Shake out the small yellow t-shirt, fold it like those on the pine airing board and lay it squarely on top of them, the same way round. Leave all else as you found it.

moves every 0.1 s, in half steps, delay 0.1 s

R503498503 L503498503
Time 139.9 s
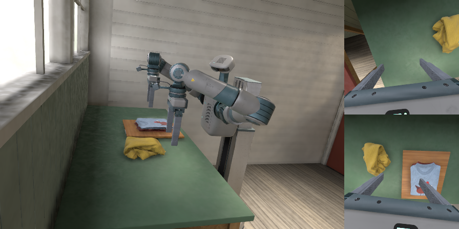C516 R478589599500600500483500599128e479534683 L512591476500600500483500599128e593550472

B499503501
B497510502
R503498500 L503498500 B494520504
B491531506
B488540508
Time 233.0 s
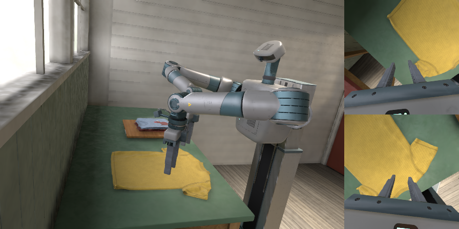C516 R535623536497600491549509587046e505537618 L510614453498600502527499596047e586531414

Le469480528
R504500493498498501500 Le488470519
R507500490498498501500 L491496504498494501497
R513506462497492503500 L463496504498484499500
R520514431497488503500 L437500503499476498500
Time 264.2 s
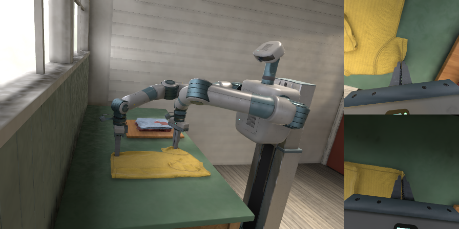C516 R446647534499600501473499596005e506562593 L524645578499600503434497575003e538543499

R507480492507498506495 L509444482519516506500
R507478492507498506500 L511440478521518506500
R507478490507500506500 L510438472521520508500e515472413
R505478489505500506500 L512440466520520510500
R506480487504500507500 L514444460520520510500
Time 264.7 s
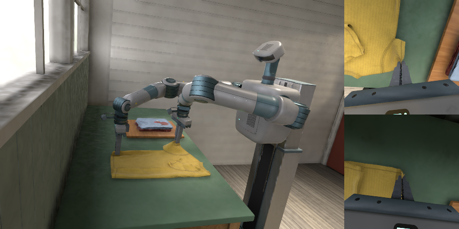C516 R447643532495600505472494596003e506558591 L525633573494598518445482582003e541536482

R506482487506500508500 L515450456520518510500
R508482486507500506500 L516456451518518509500
R507484483507500506500 L517460447518518509500
R507484483507500506500 L518464445518518511500
R507488483507498506500 L520470443519518512500
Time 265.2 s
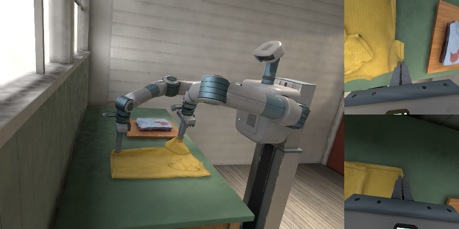C516 R448640529490599509472488595003e507555588 L528623562490594533459466585003e548534460

R509488484505498506500 L521476442517518513500e548512397
R509492484505500506500 L521480442517516513500e554512399
R509492484505500506500 L520484439515516513500
R509494484507500506500 L520488439513516512500
R507494481507498506500 L521494435509518511500
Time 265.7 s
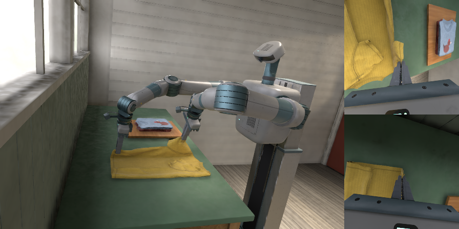C516 R449639525486598513472483595003e508554584 L532619549486588545473452584003e559537439

R507496481506498508500 L521500435504518509500
R507498481506500508500 L521506433500518508500
R507500481506500508500 L523510436497518510500
R509502482507500506500 L522518438495518509500e549510447
R507504483507498506500 L520524439495518509500e544514455
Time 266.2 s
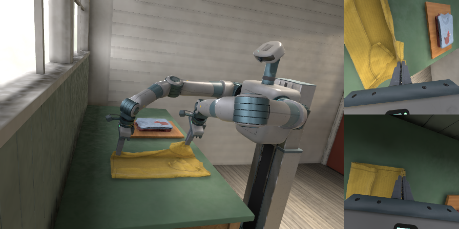C516 R451639521481597518473477594003e510554578 L537621534486586548488450586003e572540424

R509506484507498506500 L519530443495518509500e544518455
R506508485506498508500 L518536445497518512500e546526457
R508510486506498508500 L517544449497518512500
R505512489506498508500 L515550454495520511500
R507512492507498506500 L515554463495520511500
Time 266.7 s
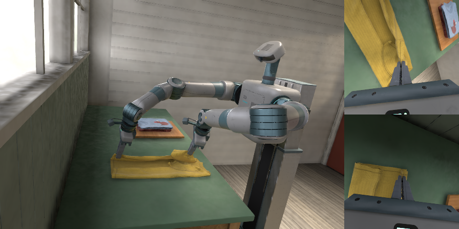C516 R452641516476594523473471592003e513556572 L541630521486587548506452588003e581546415

R506514493507498506500 L512558472495520511500
R503514497507500506500 L508554479497518512500
R502512499505500506500 L506550487497516510500
R502510501505500506500 L504540493498512508500
R503506503 L502528499498508506500
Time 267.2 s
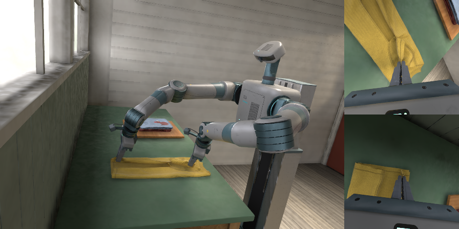C516 R452645515472592526474466590003e515558568 L542641517486587548520455587003e584553412

L502516501
hold
hold
R501498502
L501498502500502500500
hold
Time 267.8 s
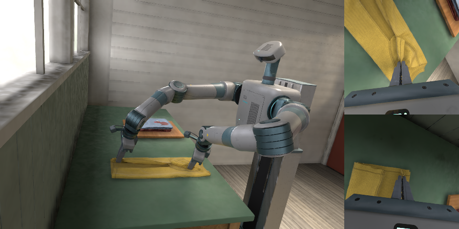C516 R452645515471592527474466590003e515559567 L542643517486587548521455587003e584555412

hold
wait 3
R501498504 L501498504
R500500506 L500498506
hold
hold
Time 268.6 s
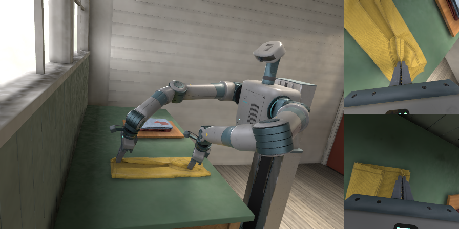C516 R452645516471592527474466590003e515559567 L542643517486586548522455587003e584555412

hold
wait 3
R501496502500498500510 L501498502500500500510
R501496502500498500507 L501498502500500500507
hold
R503498503
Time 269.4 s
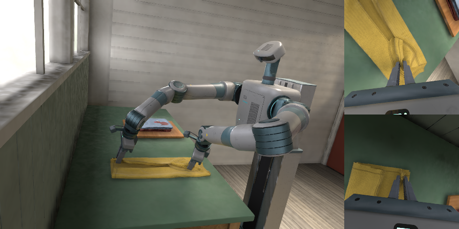C516 R452645516471592527473466590010e515559568 L542643517486586548522455587010e584555412

hold
hold
R501498502498502499495 L501500502496500499495e490490505
R501496502496502499495 L501498502492500498495
R503496503493500496504 L501498502488500497504
R503498503489500495500 L501496502483500495500
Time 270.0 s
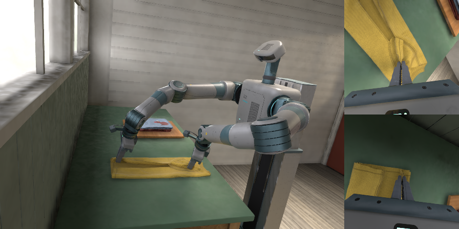C516 R452645515472593525473467591005e514558569 L542643517487588545521458588004e582553414

R504498501486500492505 L500496500477500493507
R505496497482500489500 L501494498471500492500
R503496497481502488505 L501496496469500491512
R503496497481502488500 L499498496467500492500
R505498497481502488506 L500500494467500492506
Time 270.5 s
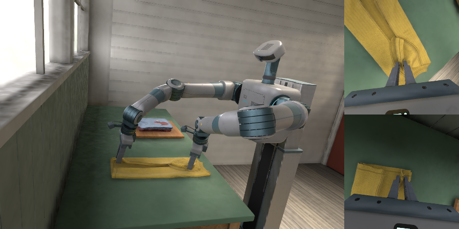C516 R452645515481597512472483594022e511558575 L541643516493597524519477595022e571545424

R506498495481500488500 L500500492467500491500e443460569
R507498492481500488507 L501500490467500491506
R507496490481500488500 L499500489467500491500
R507496481482500491500 L498500487473500492500
R510496474 L496500478483500495500
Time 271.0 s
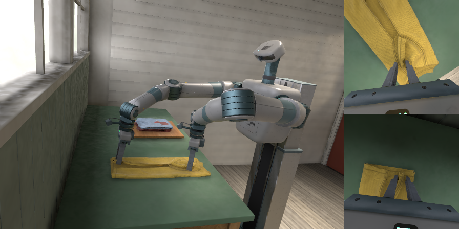C516 R453644512488599500471497596028e509559581 L541643514499600504518497598028e560538438

R516498461 L495500467
R519498449498500499500 L496500457
R518496453 L495498453498502499503
R513496468 L492496456
R508492486500500500503 L492492462500504500500
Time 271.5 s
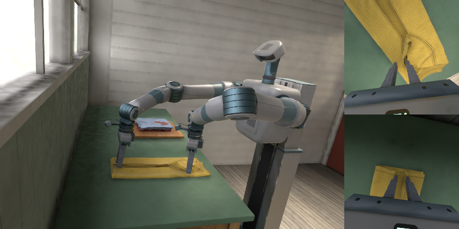C516 R456644503490599497471500596029e512561573 L539643504500600500519500598031e563537434

R506486500 L490484468500504500500
R507476504 L492476471499506502503
R508468507 L492466471499506502500
R510460507500500500505 L491460473500506500500
R512454510 L491452474500506500500e525470486
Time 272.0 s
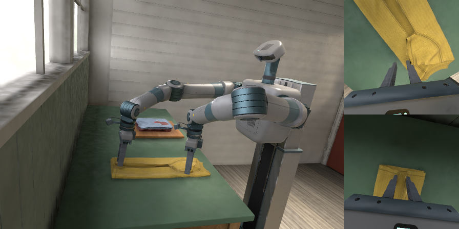C516 R457640503490599497471500596036e512558574 L537638498500600500523500597034e569534428

R514452510 L492450479498506499504
R511454512 L492450483498506499500
R509458513 L495456488
R507468510 L496466491
R506478508500500500503 L497478495500502500500
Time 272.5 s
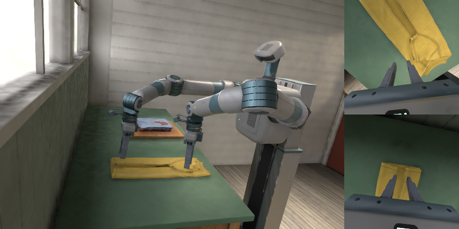C516 R459630505489599497471500596036e510551579 L535628494500600500526500596038e573528426

R505488506 L501488498
hold
hold
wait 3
R502496509498506499500 L494498498499504502500
R502494513499512498500 L486498492499508502500
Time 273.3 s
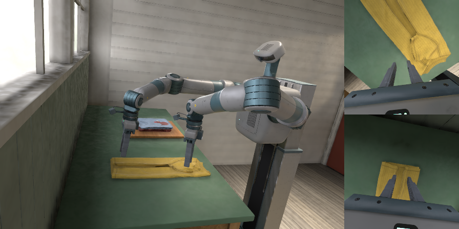C516 R459629505490599497472500596039e510551580 L535627493500600500528500596038e574527425

R500492521499520498500 L473498484499512502500
R499492525499526496500 L462498479502516501503
R497492530497532495500 L455498475501520502500
R499492533497536495503 L448498472501522502500e499510498
R499492533497538495500 L446498472501524502500
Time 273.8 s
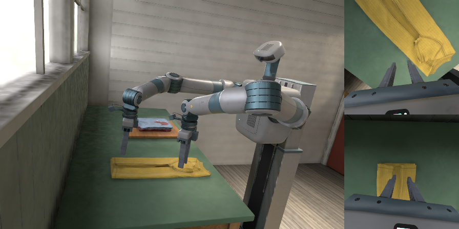C516 R458628510492600498492501600043e509550584 L527627488499600501539500592041e575529424

R499492533498540493500 L443496473501524502500
R499494531498540493500 L443498475501524504500
R500494529500540494500 L442498477501524504503
R499496527500538494500 L442498479501526504500
R499496525498538493500e499498504 L440496478501526502500
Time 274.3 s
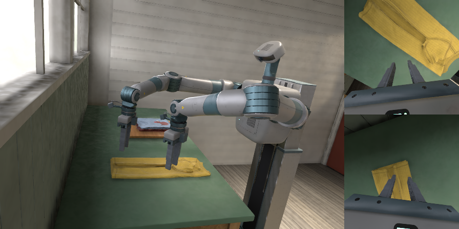C516 R458627516496600499522502598042e507549588 L514627482498600503556499583044e574532424

R499496525498538493500 L439498480501524502500
R500496523497538495503 L439498480499524502500
R501498519497540495500 L439498482501524504500e475516520
R499498516497540495500 L439496482501524504503e475514522
R500498515498540493500 L438498484501524504500
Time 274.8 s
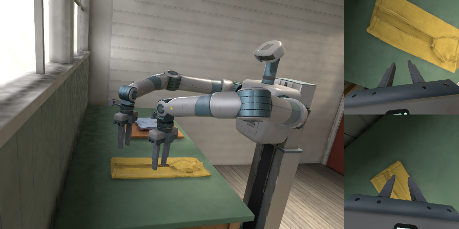C516 R457627520500600497550502587045e507548591 L500627478497600504570499571047e569536427

R501496513498538493500 L439498482501524504500
R502498509500538494500 L436498484501526504500
R500500506499538496500 L435500486501526502500
R499504504497538497500 L433504493501526502500
R493510504497540497500 L430512503501524502500e454530551
